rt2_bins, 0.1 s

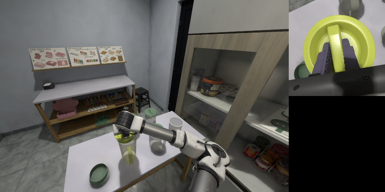R 655 242 998, 47 29 -83, 52 -85 0, 21. Base. Head 14 29. Camera 258 22 1472, 85 22 -48, 25 -97 0

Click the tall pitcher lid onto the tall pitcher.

0 128 127 125 128 128 128 255 128 128 128 128 128
